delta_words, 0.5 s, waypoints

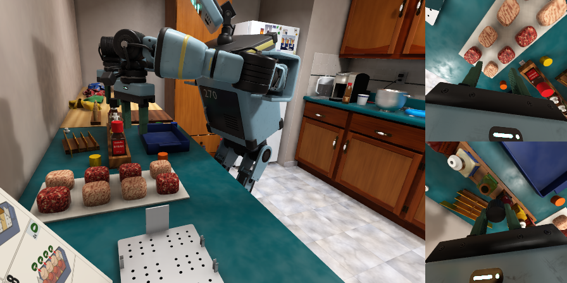R -389 186 962, -3 100 0, 99 3 -15, 36. L -200 187 628, 0 100 1, -81 -1 58, 58. Base. Camera 378, 2 32 95, 100 -7 0

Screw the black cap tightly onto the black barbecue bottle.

R right 19 down 5 near 14 ccw 2 close 5 L right 0 B500500500
